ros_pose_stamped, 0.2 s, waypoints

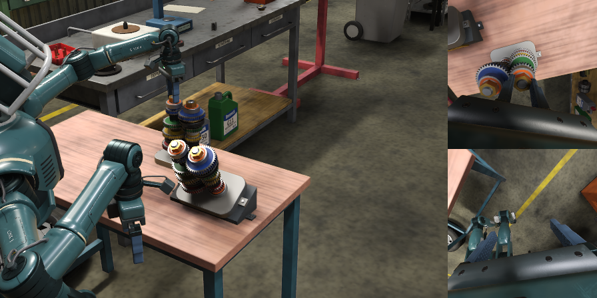R 279 -348 224, -1 0 -100, 0 -100 0, 110. L 557 379 236, 0 0 -100, -16 99 0, 31. Base. Camera 150 -1395 985, 27 84 -46, 95 -32 -2
right_pose: {position: {x: 0.2789, y: -0.3480, z: 0.2240}, orientation: {x: 1.000, y: 0.000, z: -0.004, w: 0.000}}
right_gripper: {position: 0.1100}
left_pose: {position: {x: 0.5573, y: 0.3789, z: 0.2356}, orientation: {x: 0.081, y: -0.997, z: 0.001, w: 0.001}}
left_gripper: {position: 0.0312}
base: {forward: 0.0000, left: 0.0000, turn_left: 0.000}

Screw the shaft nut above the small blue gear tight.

right_pose: {position: {x: 0.2790, y: -0.3477, z: 0.2239}, orientation: {x: 1.000, y: 0.000, z: -0.004, w: 0.000}}
left_pose: {position: {x: 0.5591, y: 0.3796, z: 0.2366}, orientation: {x: -0.024, y: -1.000, z: 0.001, w: 0.001}}
left_gripper: {position: 0.0235}
base: {forward: -0.0001, left: 0.0000, turn_left: 0.000}
